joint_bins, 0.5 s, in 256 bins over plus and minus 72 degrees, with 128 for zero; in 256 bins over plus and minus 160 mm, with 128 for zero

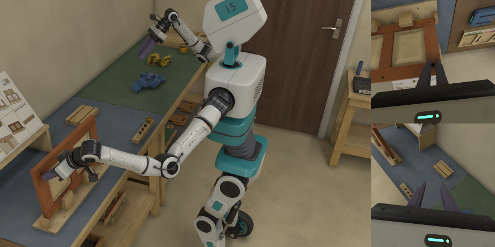R joints 74 28 -29 91 -111 99 -1, 595 -131 381, 47 48 -74, 72 -70 1, 44. L joints 29 60 31 65 -121 83 146, 506 722 268, 76 6 -65, -7 100 0, 13. Torso joints 381. Base. Camera -330 1467 1194, 32 -77 -56, -92 -40 2

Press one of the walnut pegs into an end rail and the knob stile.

128 128 128 128 128 128 128 87 130 128 126 127 128 127 128 0 128 128 128 128
